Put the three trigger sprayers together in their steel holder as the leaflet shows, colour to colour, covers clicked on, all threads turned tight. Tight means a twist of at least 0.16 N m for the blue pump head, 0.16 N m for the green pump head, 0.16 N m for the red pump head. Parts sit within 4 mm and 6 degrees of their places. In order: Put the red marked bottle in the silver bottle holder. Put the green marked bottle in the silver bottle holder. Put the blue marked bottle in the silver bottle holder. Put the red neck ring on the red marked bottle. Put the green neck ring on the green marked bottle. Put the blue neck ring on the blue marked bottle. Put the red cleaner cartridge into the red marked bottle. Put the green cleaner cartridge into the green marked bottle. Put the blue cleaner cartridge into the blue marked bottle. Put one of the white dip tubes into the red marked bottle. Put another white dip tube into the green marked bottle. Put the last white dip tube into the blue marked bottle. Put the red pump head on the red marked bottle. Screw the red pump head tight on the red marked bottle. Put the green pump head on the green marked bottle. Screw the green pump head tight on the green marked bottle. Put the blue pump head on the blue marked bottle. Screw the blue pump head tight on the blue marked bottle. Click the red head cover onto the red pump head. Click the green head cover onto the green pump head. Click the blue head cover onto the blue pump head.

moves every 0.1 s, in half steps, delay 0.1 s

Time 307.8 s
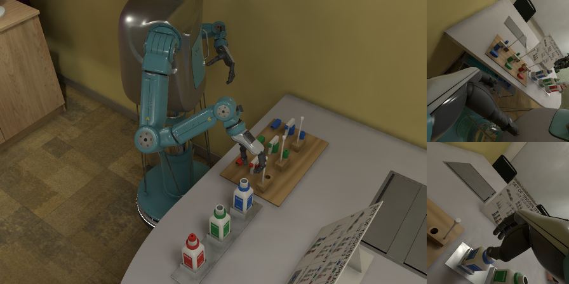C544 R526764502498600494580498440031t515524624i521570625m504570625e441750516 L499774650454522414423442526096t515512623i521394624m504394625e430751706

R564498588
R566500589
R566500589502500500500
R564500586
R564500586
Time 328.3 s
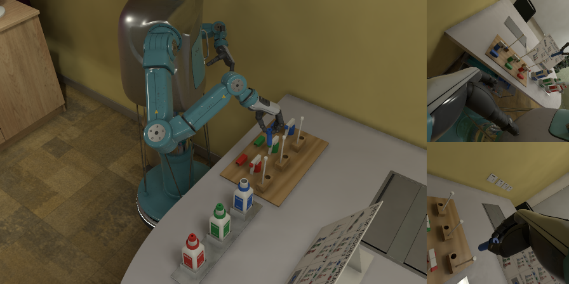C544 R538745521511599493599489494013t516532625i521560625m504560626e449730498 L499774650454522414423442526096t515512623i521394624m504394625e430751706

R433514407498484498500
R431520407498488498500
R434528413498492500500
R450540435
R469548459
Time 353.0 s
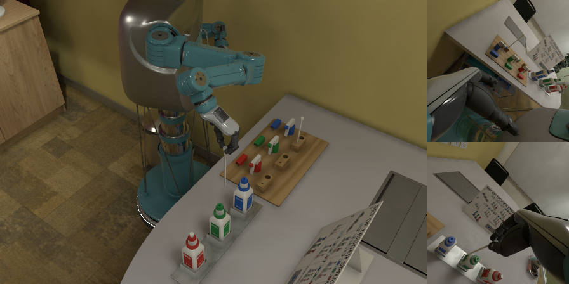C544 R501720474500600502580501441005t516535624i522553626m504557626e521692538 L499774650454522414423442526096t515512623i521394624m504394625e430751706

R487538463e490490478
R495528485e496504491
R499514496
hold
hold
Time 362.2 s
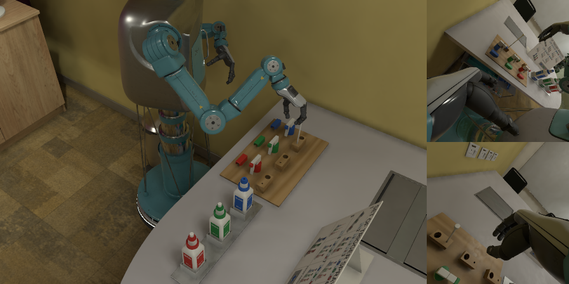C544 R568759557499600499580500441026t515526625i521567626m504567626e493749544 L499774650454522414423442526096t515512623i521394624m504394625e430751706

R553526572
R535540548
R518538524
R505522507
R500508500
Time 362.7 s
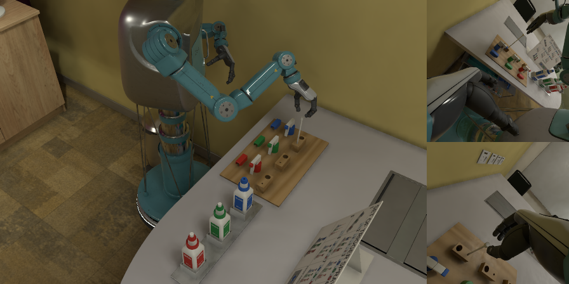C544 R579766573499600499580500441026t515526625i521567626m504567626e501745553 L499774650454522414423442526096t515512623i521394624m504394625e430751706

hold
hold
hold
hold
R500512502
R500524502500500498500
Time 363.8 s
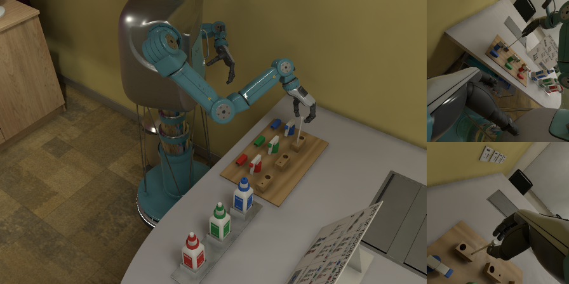C544 R579773573500600500581500441026t515526625i521567626m504567626e498747553 L499774650454522414423442526096t515512623i521394624m504394625e430751706

Rt500504500i500496500m500496500
Rt500506500i500493500m500494500
Rt500506500m500494500
Rt500505500i500493500m500494500
Rt500505500i500493500m500494500
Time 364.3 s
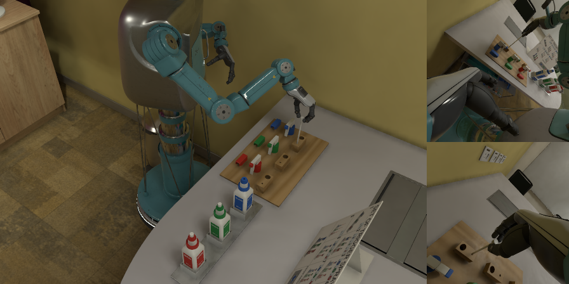C544 R579773573500600500581500441014t515532625i521560626m504561626e498747553 L499774650454522414423442526096t515512623i521394624m504394625e430751706

Rt500505500i500493500m500494500
Rt500505499i500493499m500494499
Rt500503499i500496499m500498499
hold
Rt500504499
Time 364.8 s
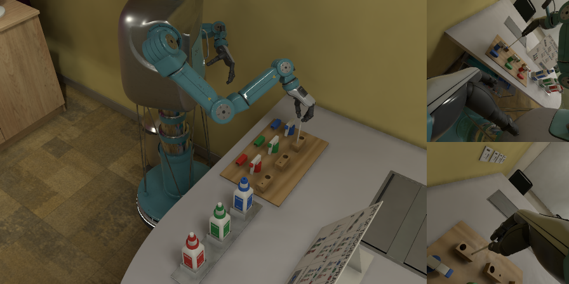C544 R579773573500600500581500441006t515534625i521554626m504555626e498747553 L499774650454522414423442526096t515512623i521394624m504394625e430751706

hold
Ri500498499
hold
R500498500
R500486500
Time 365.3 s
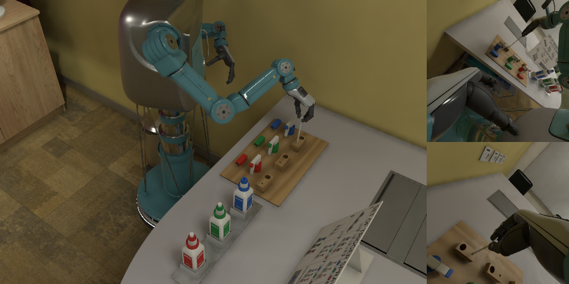C544 R579773573500600500581500441006t515534625i521554626m504556626e498747553 L499774650454522414423442526096t515512623i521394624m504394625e430751706

R500468500
R500448500
R499434496
R486426479
R469424459e508482459
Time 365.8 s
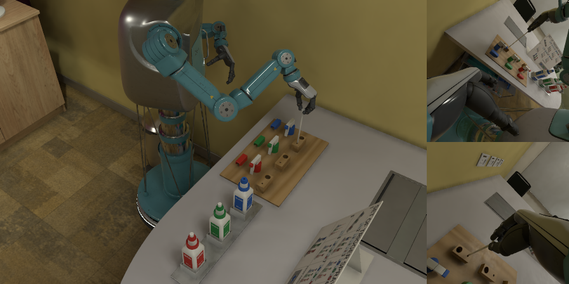C544 R579761573501600500581500441006t515535625i521554626m504556626e501745553 L499774650454522414423442526096t515512623i521394624m504394625e430751706

R453434440500492500500e495482424
R444450425500484500500e477490412
R439462418500482502500e460500416
R437466416500482502500e452500423
R437468416500482502500e448498426
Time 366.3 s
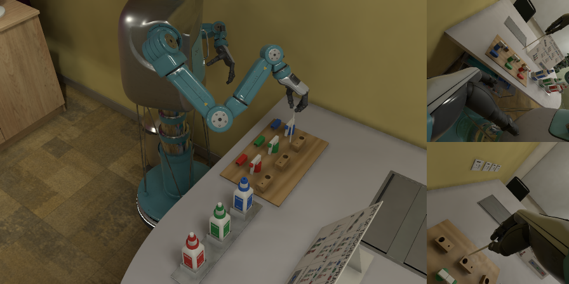C544 R565746555501600500586499450006t515535625i521554626m504556626e497742535 L499774650454522414423442526096t515512623i521394624m504394625e430751706

R437468416502482500500e443496427
R438468414502482500500e437484420
R438468414500482500500e426462401
R437468416500484500500e412440392
R437470416500484502500e395422393
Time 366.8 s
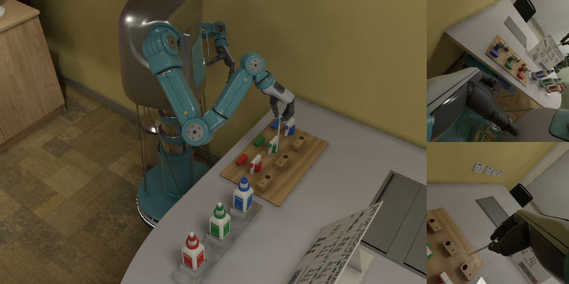C544 R549738532502600501594499465006t515535625i521554626m504556626e481738513 L499774650454522414423442526096t515512623i521394624m504394625e430751706

R437468416500482500500e387422414
R437468418502482500500
R437466420502482500500
R437466418500482500500e429500496
R437468416500486500500
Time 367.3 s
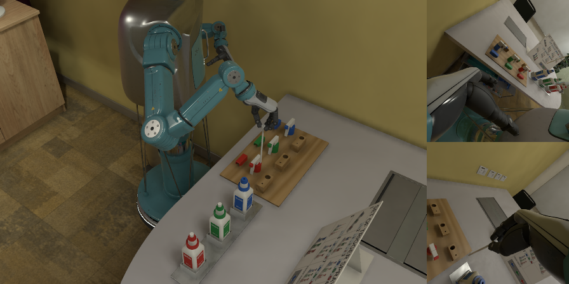C544 R532729510502600501598498481006t515535625i521554626m504556626e453723494 L499774650454522414423442526096t515512623i521394624m504394625e430751706

R439474416500490500500
R449490429500494502500
R462504447
R479508471
R494508491
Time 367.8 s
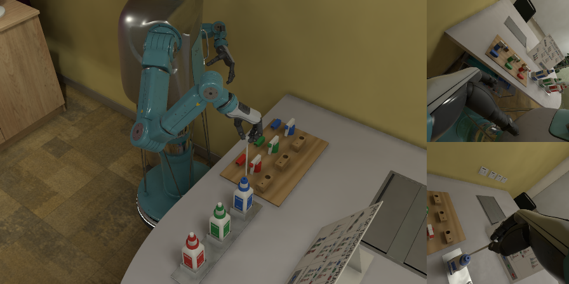C544 R519726493502600502599498488006t515535625i521554626m504556626e443727497 L499774650454522414423442526096t515512623i521394624m504394625e430751706

hold
R500502500
hold
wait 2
R502506500
R502510502500500502500
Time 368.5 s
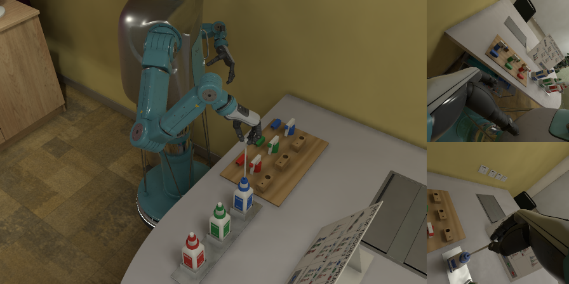C544 R518727492501600501599499487006t515535625i521554626m504556626e443728498 L499774650454522414423442526096t515512623i521394624m504394625e430751706

R502512502
R500510500
R500508500
R500506500
hold
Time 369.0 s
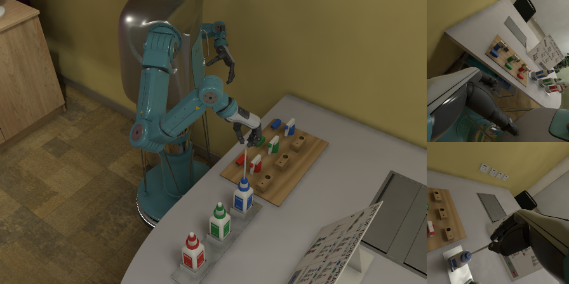C544 R519729493501600501599500487006t515535625i521554626m504556626e442729498 L499774650454522414423442526096t515512623i521394624m504394625e430751706

hold
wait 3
R500514500
R500530500
R500556500
R500580500
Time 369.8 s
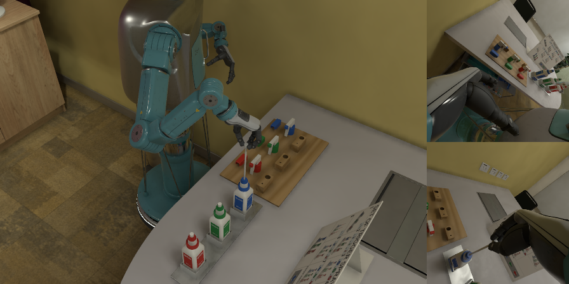C544 R519732493501600501599499487006t515535625i521554626m504556626e441732500 L499774650454522414423442526096t515512623i521394624m504394625e430751706

R500596500
R500602500
R500602500
R500596500498500500500
R500576500
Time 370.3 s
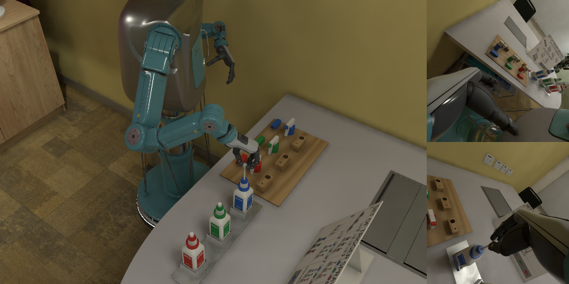C544 R519757493500600502599500488006t515535625i521554626m504556626e435743511 L499774650454522414423442526096t515512623i521394624m504394625e430751706

R500552500
R500528500
R500512500t501503499i500499499
Rt500501500i500499500m500499500
Rt500499500i500501500m500501500
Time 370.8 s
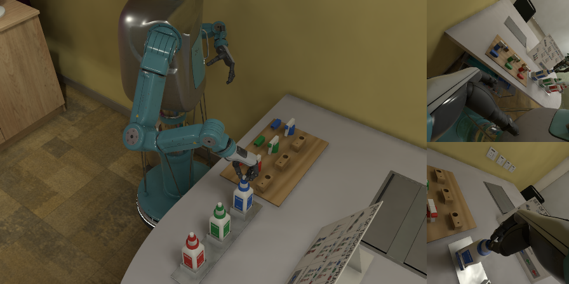C544 R519769492501600501599499488005t515534625i521554626m504555625e432747516 L499774650454522414423442526096t515512623i521394624m504394625e430751706

Ri500501500m500502501
Rt500498500i500502500m500503501
Rt500498500i500503500m500504501
Rt500495500i500507500m500509501
Rt500493500i500510500m500513501
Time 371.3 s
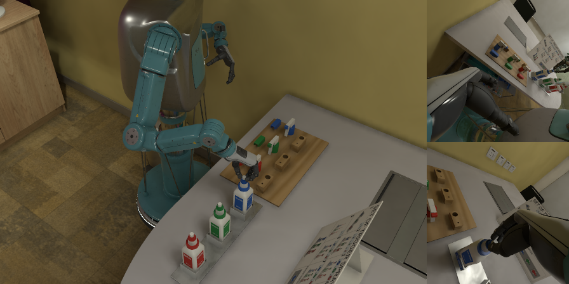C544 R519769492501600500599499488010t515532625i521556626m504556625e432747516 L499774650454522414423442526096t515512623i521394624m504394625e430751706

Rt500497500m500513501
Rm500511501
hold
R500500500t500501499m500499500
Rm500495500
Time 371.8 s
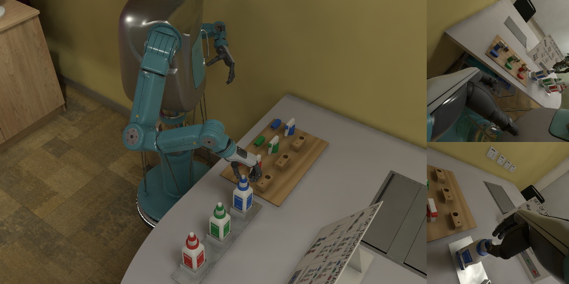C544 R519770492501600501599500488026t515527625i521566626m504571625e432747516 L499774650454522414423442526096t515512623i521394624m504394625e430751706

hold
Rm500497500
hold
hold
hold
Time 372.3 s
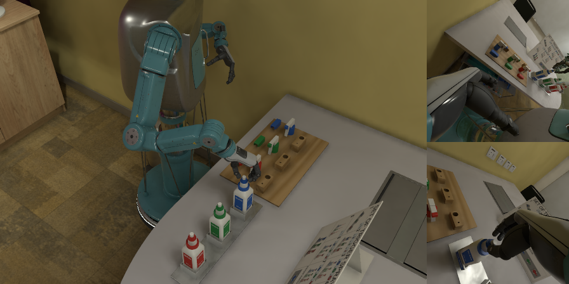C544 R519769492501600501599500488023t515528624i521566626m504566625e432747516 L499774650454522414423442526096t515512623i521394624m504394625e430751706

hold
R504496513
R509492528
R518502553500508500500
R526516575500518502500t500497501i500502500m500502500
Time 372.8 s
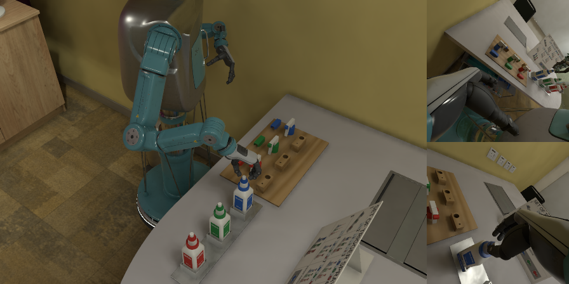C544 R520769495501600501599499487023t515528624i521566626m504566625e432747516 L499774650454522414423442526096t515512623i521394624m504394625e430751706

R529526588500524502500
R528528591500528500500t500498500e527544558
R528532591500528500500
R531532590500528500500
R531532590500530500500
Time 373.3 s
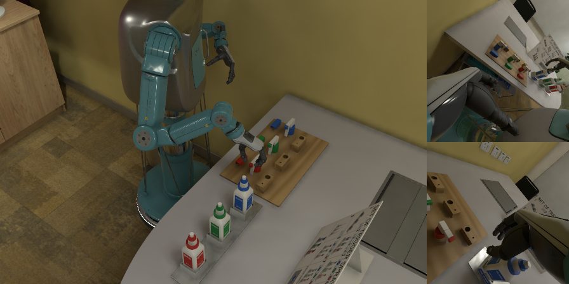C544 R527775517500600500594500466027t515526624i521568626m504568625e438757528 L499774650454522414423442526096t515512623i521394624m504394625e430751706

R529534589500530500500
R528542585498528500500
R525550577498526500500e520518563
R518554553500516500500e507506526
R509550528e495500505
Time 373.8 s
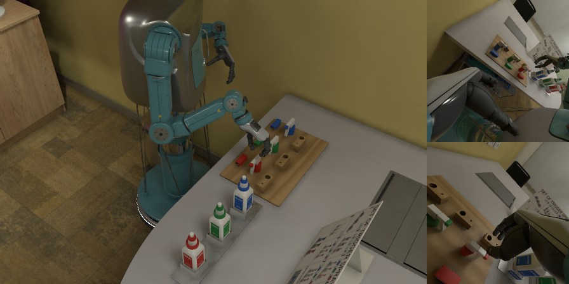C544 R534786540500600500582500443027t515526624i521568626m504568625e447765548 L499774650454522414423442526096t515512623i521394624m504394625e430751706

R502534511e492500500
R501516504
hold
hold
hold
